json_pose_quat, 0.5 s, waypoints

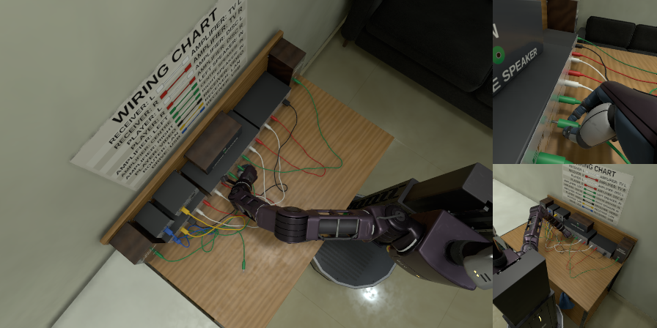R 161 -658 41, -10 -52 -85, -98 19 0, 1, tips 12 30 104, 13 49 106, 5 38 53, -9 36 47, -18 35 43. Base. Camera 368 -467 1240, -19 -15 -97, -61 79 0
{"arm": {"position": [0.161, -0.658, 0.041], "rotation": [0.211, 0.611, -0.743, 0.175], "gripper": 0.001, "thumb": [0.012, 0.030, 0.104], "index": [0.013, 0.049, 0.106], "middle": [0.005, 0.038, 0.053], "ring": [-0.009, 0.036, 0.047], "little": [-0.018, 0.035, 0.043]}, "base": [0.000, 0.000, 0.000]}

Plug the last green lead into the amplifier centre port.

{"arm": {"position": [0.162, -0.662, 0.041], "rotation": [0.211, 0.612, -0.742, 0.176], "gripper": 0.000, "thumb": [0.016, 0.050, 0.096], "index": [0.017, 0.027, 0.097], "ring": [-0.009, 0.035, 0.048]}}
